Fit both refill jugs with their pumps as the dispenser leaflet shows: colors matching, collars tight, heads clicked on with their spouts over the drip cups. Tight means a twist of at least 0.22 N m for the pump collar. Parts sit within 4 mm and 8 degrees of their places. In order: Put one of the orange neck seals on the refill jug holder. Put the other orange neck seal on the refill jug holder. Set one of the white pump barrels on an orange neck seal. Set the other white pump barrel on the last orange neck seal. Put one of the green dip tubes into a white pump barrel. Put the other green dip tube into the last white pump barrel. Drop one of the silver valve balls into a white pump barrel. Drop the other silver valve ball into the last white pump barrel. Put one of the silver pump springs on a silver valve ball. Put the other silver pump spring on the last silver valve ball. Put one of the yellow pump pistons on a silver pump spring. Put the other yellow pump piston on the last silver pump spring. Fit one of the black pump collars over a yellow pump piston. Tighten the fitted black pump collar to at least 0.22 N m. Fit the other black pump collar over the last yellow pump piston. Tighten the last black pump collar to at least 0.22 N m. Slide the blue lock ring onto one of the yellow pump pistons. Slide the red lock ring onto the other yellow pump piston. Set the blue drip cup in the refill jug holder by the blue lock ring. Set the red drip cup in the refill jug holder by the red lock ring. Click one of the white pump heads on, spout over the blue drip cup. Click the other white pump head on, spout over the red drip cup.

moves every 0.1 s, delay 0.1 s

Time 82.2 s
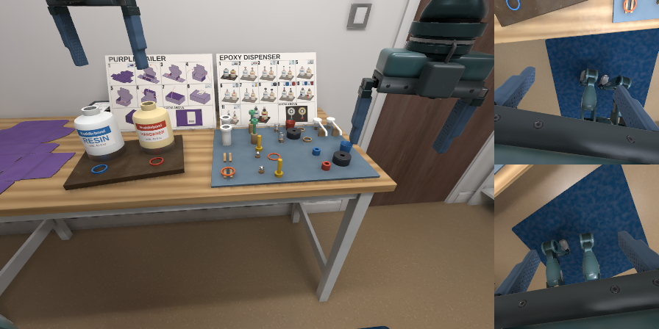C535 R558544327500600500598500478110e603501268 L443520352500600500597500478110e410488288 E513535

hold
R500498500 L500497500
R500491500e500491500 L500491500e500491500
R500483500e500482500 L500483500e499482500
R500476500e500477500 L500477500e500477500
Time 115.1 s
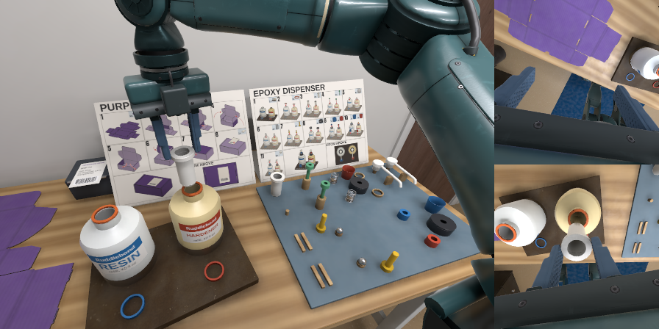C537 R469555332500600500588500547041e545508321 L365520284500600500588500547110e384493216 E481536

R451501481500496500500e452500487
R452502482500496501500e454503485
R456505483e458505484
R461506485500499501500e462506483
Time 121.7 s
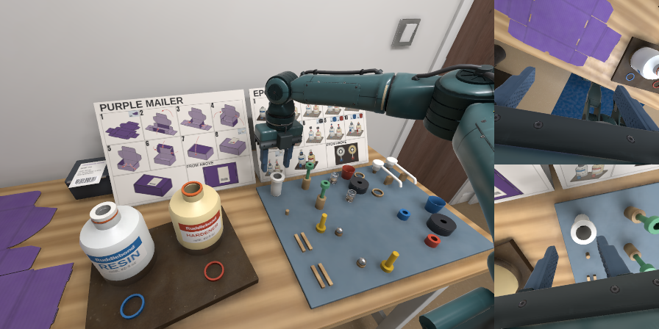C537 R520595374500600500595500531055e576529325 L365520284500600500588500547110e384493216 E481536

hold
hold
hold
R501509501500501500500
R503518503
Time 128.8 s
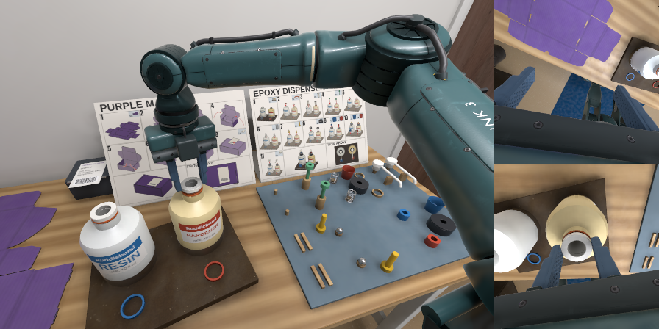C537 R472577336500600500589500545041e546516325 L365520284500600500588500547110e384493216 E481536

hold
R500500500500501500511
hold
hold
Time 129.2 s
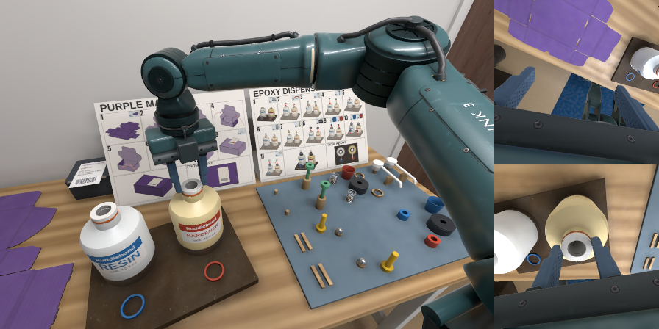C537 R472577336500600500590500544050e546516325 L365520284500600500588500547110e384493216 E481536

hold
R501498500
R504488501
R510479503500500500497
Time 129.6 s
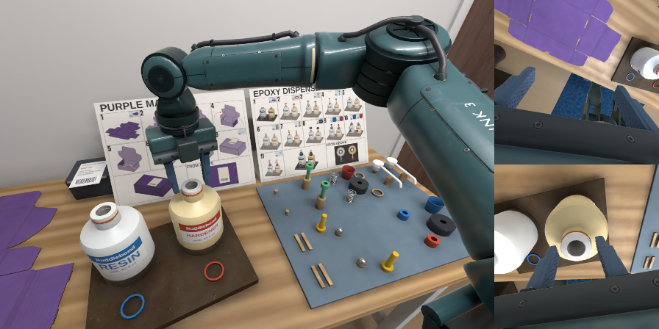C537 R472576336500600500590500544052e546516325 L365520284500600500588500547110e384493216 E481536

R525484508500502500500
R539495512500504500500
R548502516500504500497e544502498
R550505516500504500494e545503495
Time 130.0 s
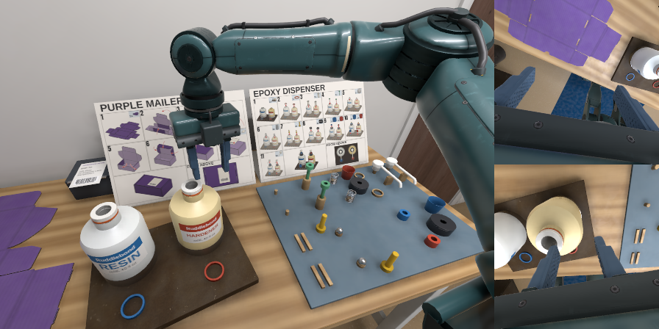C537 R487571341500600500591500540046e561515324 L365520284500600500588500547110e384493216 E481536

R550509516500505500500e544507494
R549511516500505500500e542511493
R549513516499504499500e539511491
R549515516500504499495e537511489
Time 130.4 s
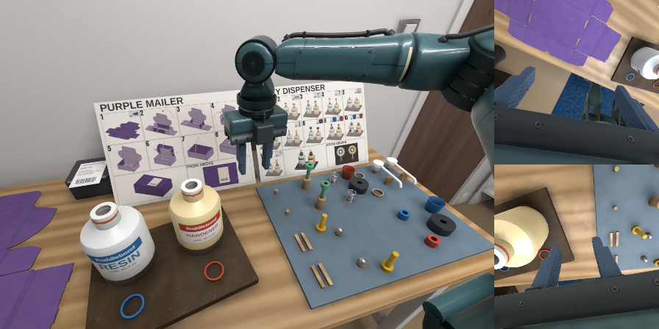C537 R509576348499600500594501534043e579518321 L365520284500600500588500547110e384493216 E481536

R549515516500505500500e536512487
R549515515500505500500e533513486
R548515516500505500500e531514485
R547515516500504499500e528514485
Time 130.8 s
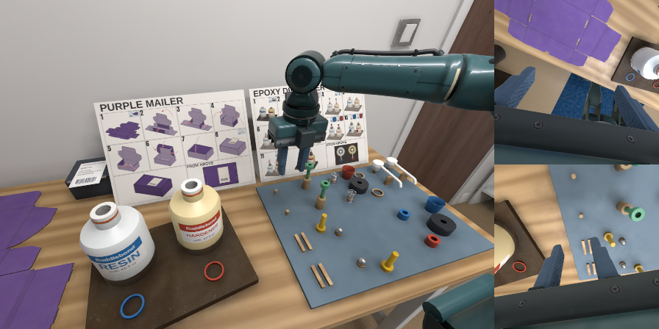C537 R528582354499600500596501528038e591523317 L365520284500600500588500547110e384493216 E481536

R544515514500504499500e523511486
R539514512501503500500e519509487
R531511511501502500500
R524509508
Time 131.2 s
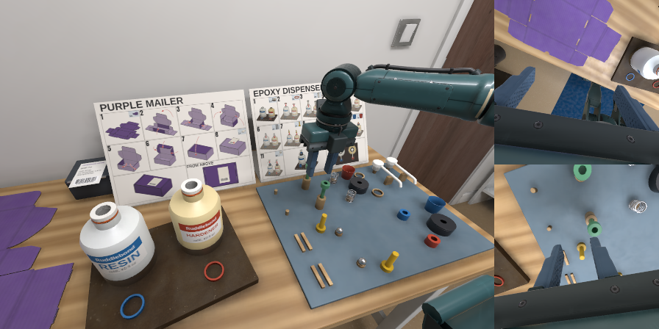C537 R548589360499600500597501523038e603529310 L365520284500600500588500547110e384493216 E481536

R513505504
hold
R500500500
R500500500
R500502500
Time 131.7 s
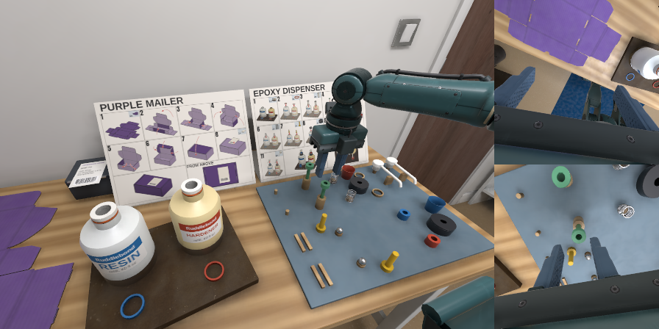C537 R551590361500600500597500523038e605530308 L365520284500600500588500547110e384493217 E481536

R501509501
R502517502499499499500
R502519502
R501516500
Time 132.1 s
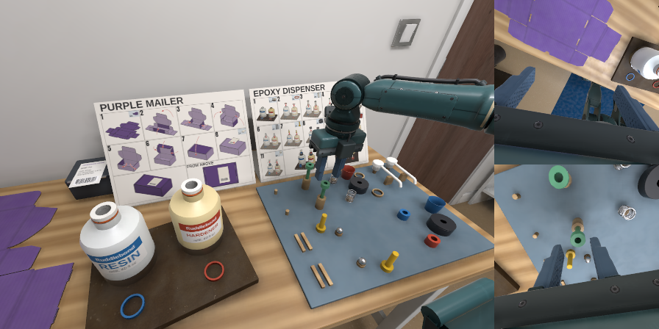C537 R552594362500600500597500523038e604531309 L365520284500600500588500547110e384493217 E481536

R500510500
R500505500
hold
hold
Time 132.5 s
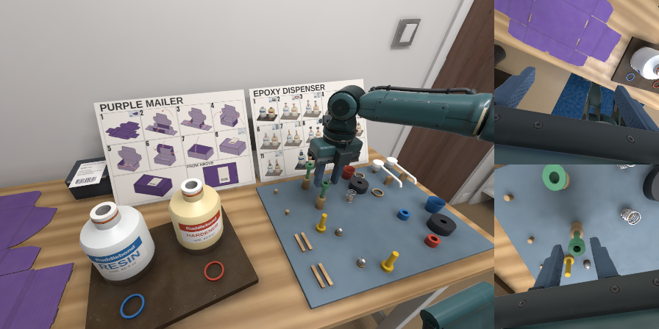C537 R552599362501600499597499524038e604532310 L365520284500600500588500547110e384493216 E481536

R500500500500500500479
hold
hold
hold
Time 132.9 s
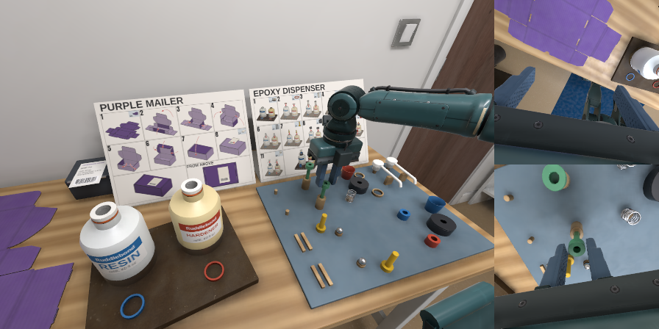C537 R552599362501600499597499524023e604532310 L365520284500600500588500547110e384493216 E481536

hold
R500500500500500500492
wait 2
R500487499
R499473499
R495463498500499500500e499486498
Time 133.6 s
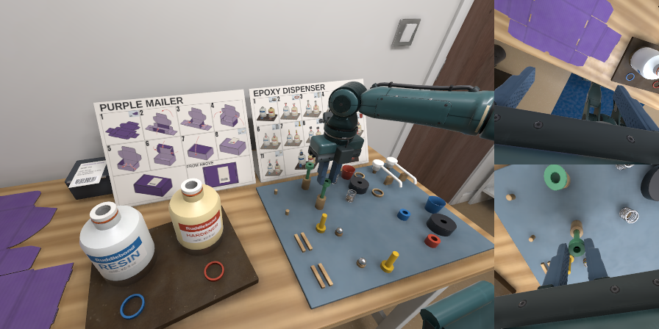C537 R552593361501600500597500524022e604531309 L365520284500600500588500547110e384493216 E481536

R488460495500498500500
R474464490500497500500
R463470486500497500500
R458473485500497500500
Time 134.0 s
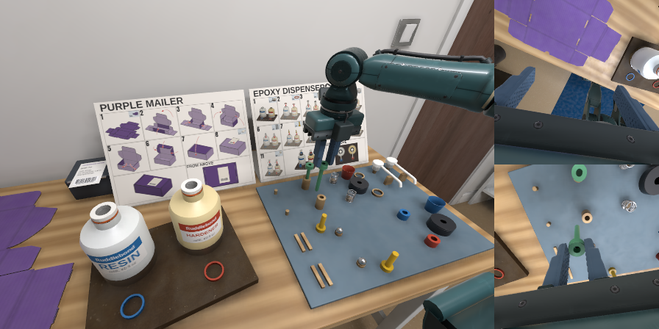C537 R544579359501600500596499527022e602526310 L365520284500600500588500547110e384493217 E481536

R457475484500496500500e476482512
R457476484500496500500e474481511
R456476484500496500500e472482511
R456477484499496501500e470483510
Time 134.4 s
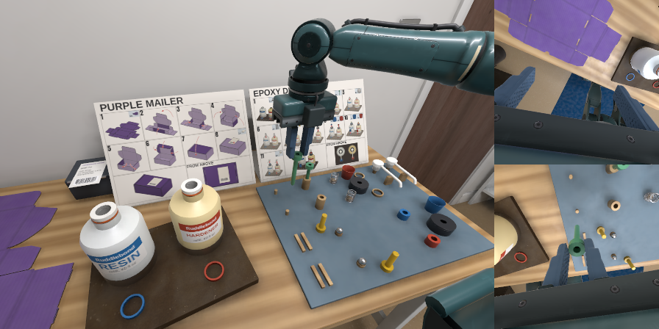C537 R525568352501600500595499532022e592519315 L365520284500600500588500547110e384493217 E481536

R456477484499496501500
R456477484500496500500
R456478484501496500500
R456480483500496500500e463483503
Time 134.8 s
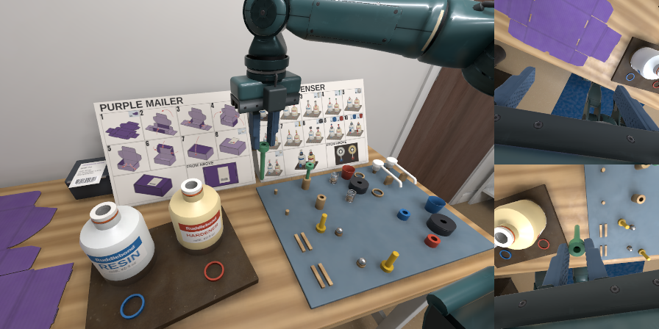C537 R503557344501600500592499538022e573510320 L365520284500600500588500547110e384493216 E481536

R455481483500496501500
R454484483500497501500
R453487482500497501500
R452492482500496500500e455492497
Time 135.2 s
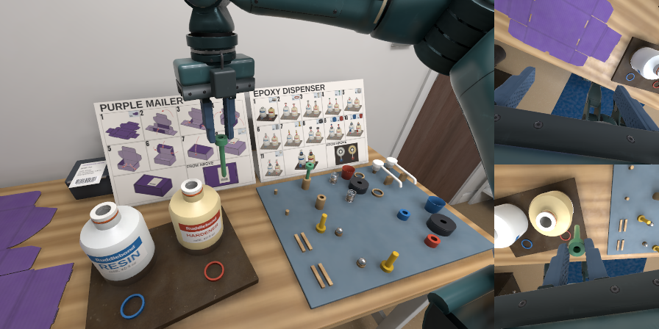C537 R483549336500600500590500543022e555504320 L365520284500600500588500547110e384493216 E481536

R451495482500496500500e454493494
R451497482500496501500e454496493
R451499482500496501500e454500491
R451501482500496501500e453502488
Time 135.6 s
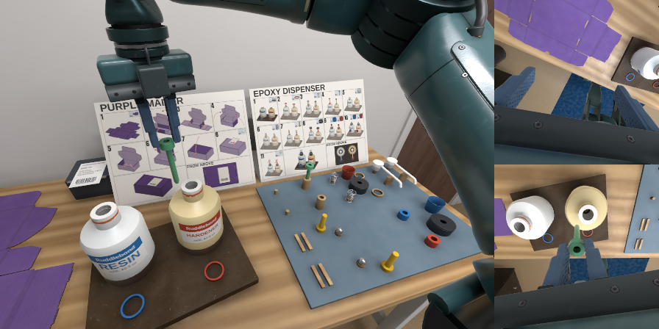C537 R464548329500600500588500548022e540502318 L365520284500600500588500547110e384493216 E481536

R451502482500496501500
R455503484
R461504486501499500500
R469504489
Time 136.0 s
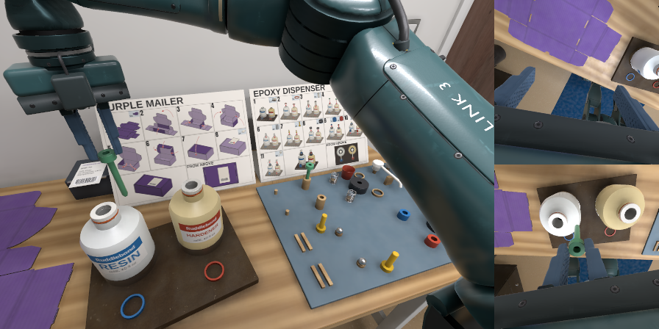C537 R444549322500600500586500552022e519505312 L365520284500600500588500547110e384493216 E481536

R477505492
R488504496
hold
hold
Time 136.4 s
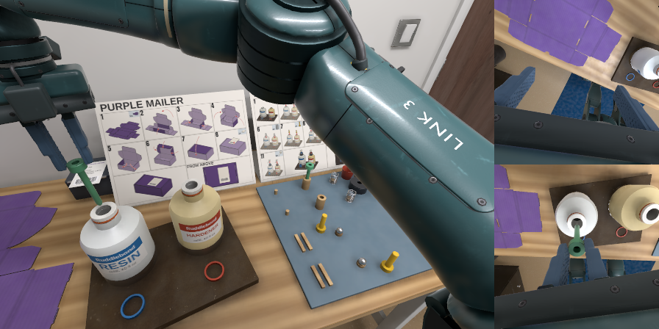C537 R436550319500600500586500552022e509508306 L365520284500600500588500547110e384493216 E481536

hold
R500502501498500501500
R501505502496500501500
R501513502e503504505
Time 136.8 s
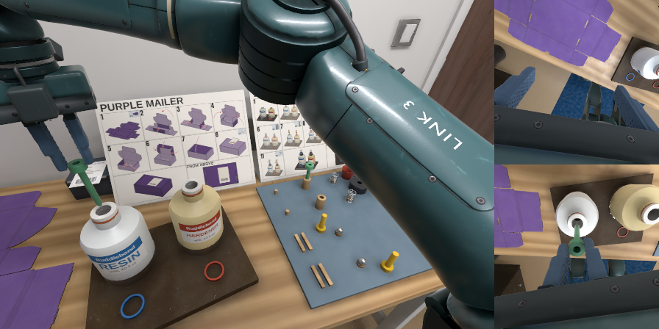C537 R436551319499600498586502552022e509508307 L365520284500600500588500547110e384493217 E481536

R500521501e504506506
R500528500e504510508
R500531501e504512508
R500527501e503511507
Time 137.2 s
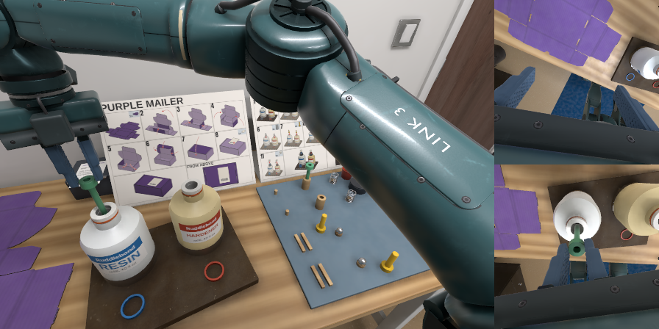C537 R436561319499600497585503552022e510511309 L365520284500600500588500547110e384493216 E481536

R500520500e502508505
R500511500
hold
hold
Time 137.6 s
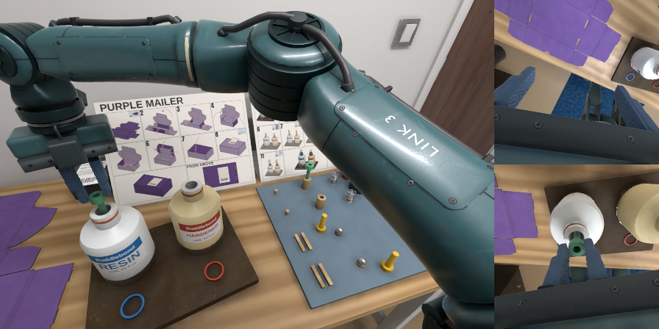C537 R436568319499600497585503552022e511515312 L365520284500600500588500547110e384493216 E481536

hold
R500502499501500501500
R500504499
R500504499
R500504499
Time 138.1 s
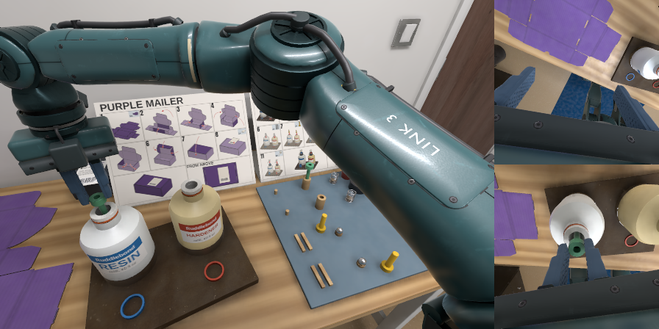C537 R436569319498600498585503552022e511515312 L365520284500600500588500547110e384493216 E481536

R500504500
R500503500
R500503500
R500503500
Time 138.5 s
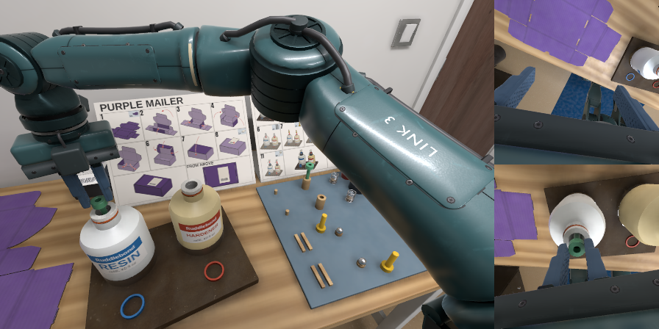C537 R436571319498600498585503552022e511515312 L365520284500600500588500547110e384493216 E481536

R500504500
R500505500
R500505500
R500503500
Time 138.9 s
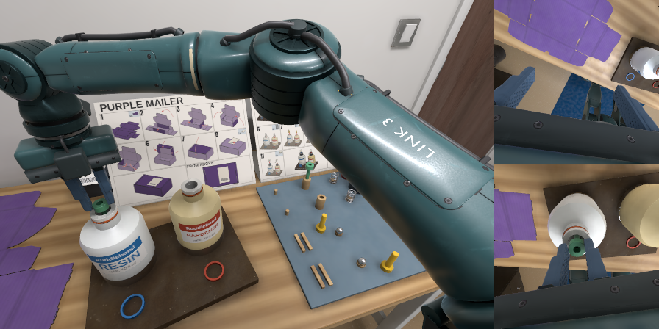C537 R436573319498600498585503552022e511516313 L365520284500600500588500547110e384493216 E481536

R500503500
R500503500
R500503500
R500503500
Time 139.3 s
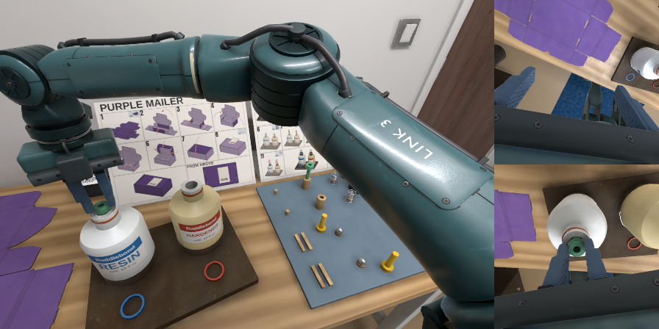C537 R436574319498600498585503552022e511517313 L365520284500600500588500547110e384493216 E481536

R500503500
hold
hold
hold
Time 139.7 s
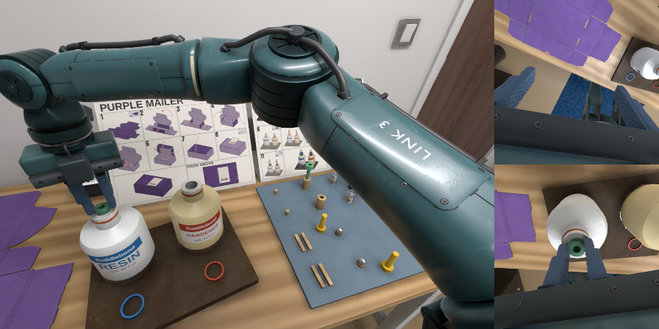C537 R436575319498600498585503552022e511517313 L365520284500600500588500547110e384493216 E481536

R500500500500500500511
hold
hold
hold
R501498501
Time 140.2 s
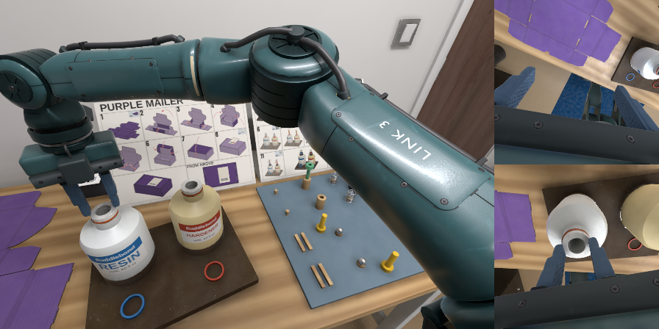C537 R436575319498600498585503552033e511517313 L365520284500600500588500547110e384493216 E481536

R505490503
R511482506500501500500
R523486513501502500500e522487508
R535494520501503500500e534488513
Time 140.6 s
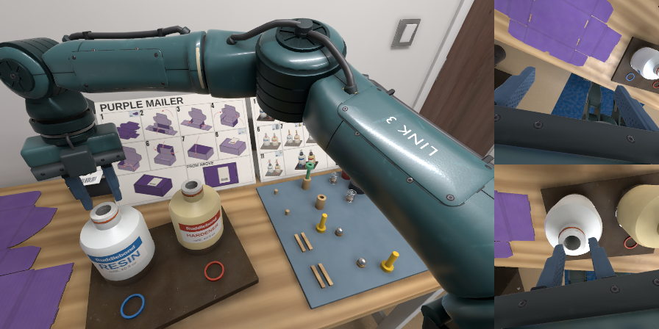C537 R439570321498600498586503551033e517514315 L365520284500600500588500547110e384493216 E481536

R542499524500503500500
R544499525500504499503
R545500526500504499500
R545501526500503499500e541499510
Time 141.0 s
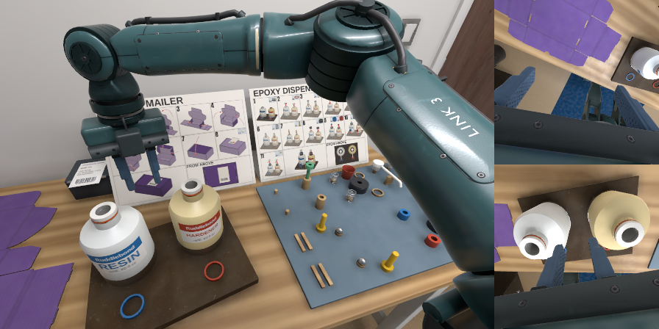C537 R458569331498600499589502546036e535512322 L365520284500600500588500547110e384493216 E481536

R545502525500503499500e540499507
R544502525500504499500e539500504
R544503526500504500500e538503503
R544505526500504500500e537504501
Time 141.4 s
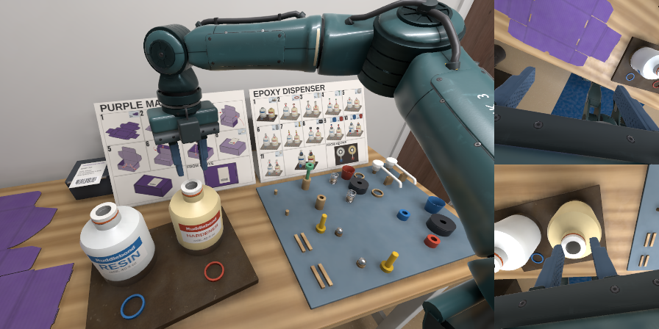C537 R475570341499600499591502542036e548512324 L365520284500600500588500547110e384493216 E481536

R545507525500504499500
R544509525501504499500
R543511525501504499500
R543513525500503499500
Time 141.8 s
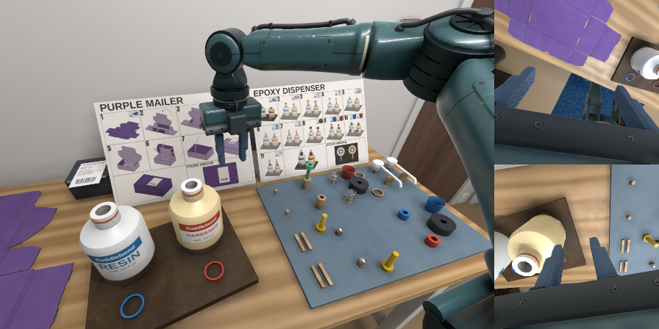C537 R497574354499600500593501536036e568516324 L365520284500600500588500547110e384493216 E481536

R543513525500503499500e527509496
R543513525500504500500e525507495
R543513525501504500500e523508495
R543514525501504499500e521510495
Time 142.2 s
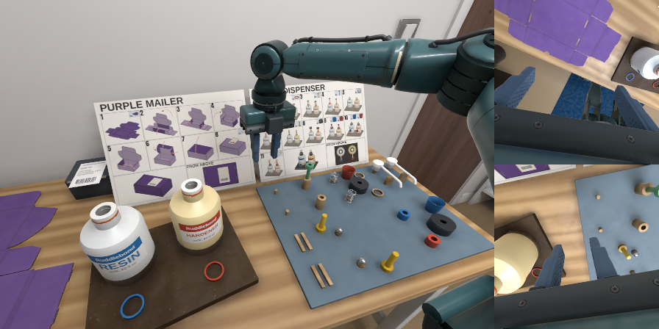C537 R513579363499600500595501532036e576519323 L365520284500600500588500547110e384493216 E481536

R542514525501504499500e518510495
R542514524500504500500e516509495
R539513522
R534512520501501500500
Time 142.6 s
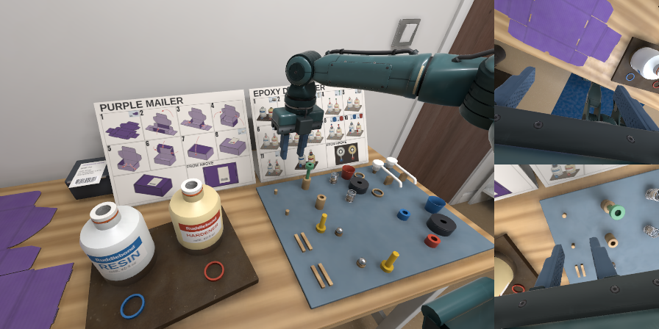C537 R532585374500600500596500526036e585524321 L365520284500600500588500547110e384493216 E481536

R527511516501501499500
R520508512
R511504506
R503501502500500500500
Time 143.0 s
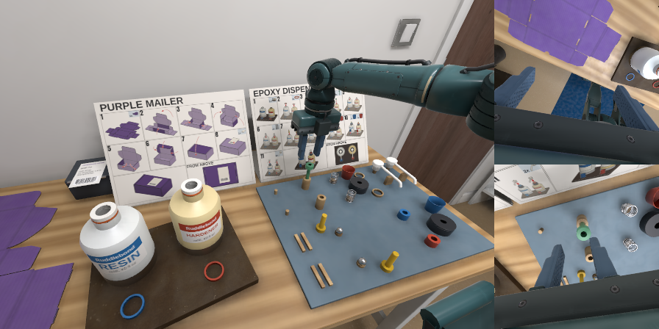C537 R544590381500600501597499525036e588527320 L365520284500600500588500547110e384493216 E481536

R500500500
hold
R500502500
R501509501
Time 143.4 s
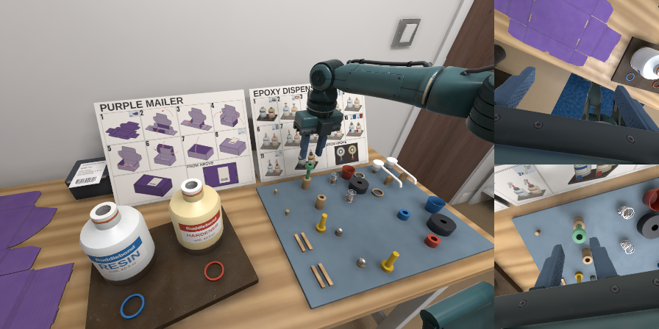C537 R545590382500600501597499525036e588528320 L365520284500600500588500547110e384493216 E481536

R503517501499500500500
R503519501
R502516501
R500510500
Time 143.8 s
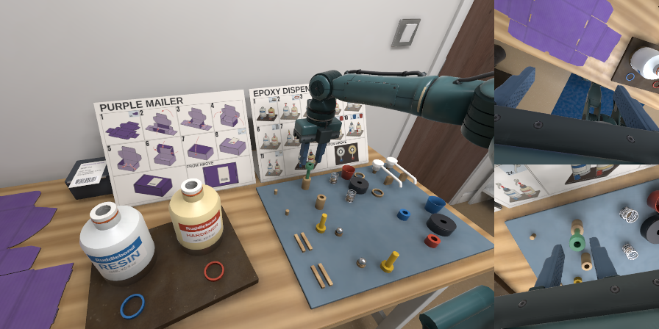C537 R546597382500600500597500525036e588530320 L365520284500600500588500547110e384493216 E481536

R500505500
R500502500
hold
R500500500500500500481
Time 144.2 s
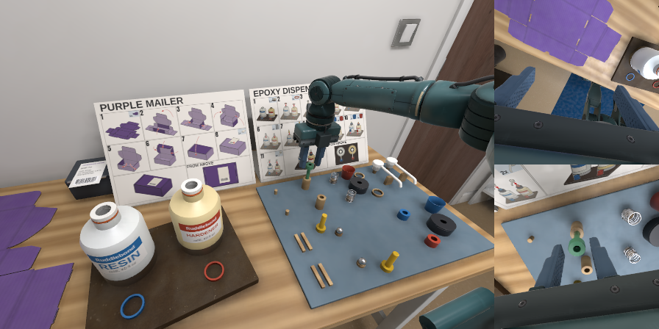C537 R546599382500600500597500525036e588531321 L365520284500600500588500547110e384493216 E481536

hold
hold
hold
hold
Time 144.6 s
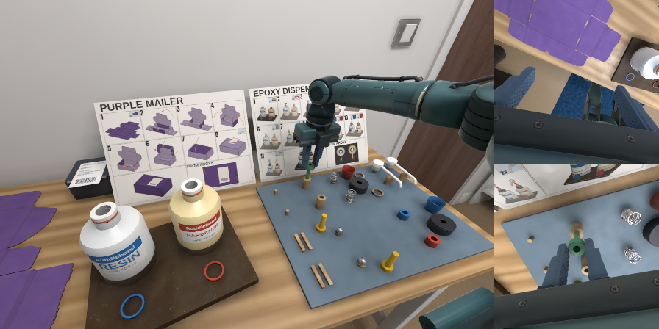C537 R546599382500600500597500525022e588531321 L365520284500600500588500547110e384493216 E481536

hold
R500500500500500500492
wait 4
R500488500
R499474499e500487498
R495463497e499482497
R490460493500499500500e498482497
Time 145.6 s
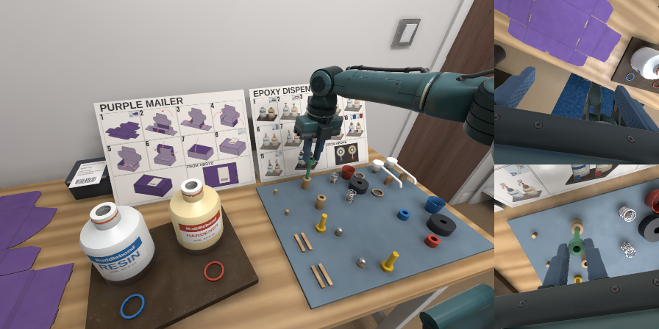C537 R546589381500600500597500525022e588527320 L365520284500600500588500547110e384493216 E481536

R478464486499497500500
R468471480499496500500
R463475477500496500500
R461476476500497500500
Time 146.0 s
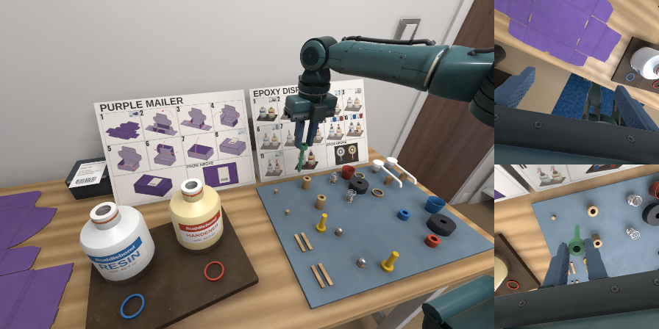C537 R535577375500600500596500529022e586522319 L365520284500600500588500547110e384493216 E481536

R461477475500497500500e484484502
R461478475499496500500e482484502
R461478475499496500500e480485502
R461479476500497500500e478486502
